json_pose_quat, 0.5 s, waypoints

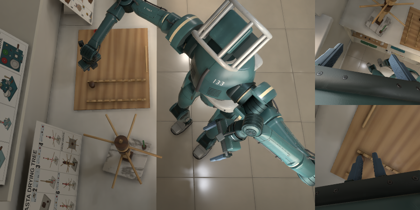R 413 -516 145, 2 -22 -98, -100 -7 -1, 24. L 313 218 474, 46 -27 -85, -52 -85 -1, 110. Base. Camera 652 295 1614, -24 -26 -94, -76 65 1
{"right": {"position": [0.413, -0.516, 0.145], "rotation": [0.071, 0.726, -0.679, 0.082], "gripper": 0.024}, "left": {"position": [0.313, 0.218, 0.474], "rotation": [0.070, 0.925, -0.262, 0.267], "gripper": 0.110}, "base": [0.000, 0.000, 0.000]}

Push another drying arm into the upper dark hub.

{"right": {"position": [0.390, -0.624, 0.084], "rotation": [0.016, 0.484, -0.875, 0.013]}}
